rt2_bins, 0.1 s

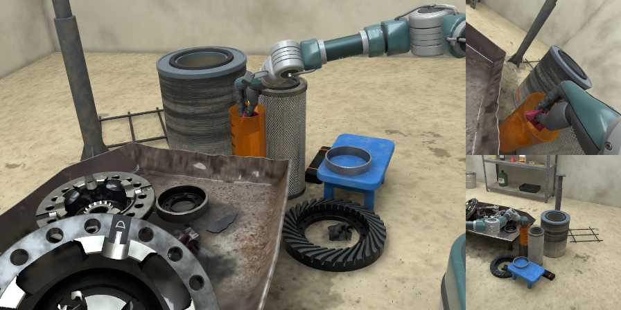R 671 -478 328, 17 -13 -98, 80 -56 21, 0, tips 16 36 124, 25 47 125, 6 46 124, -10 43 56, -22 42 50. Camera 380 626 825, 25 -84 -48, -96 -26 -6

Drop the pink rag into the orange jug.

0 128 128 129 128 128 128 255 128 124 130 129 132 130 129 131 130 128 128 129 128 128 128
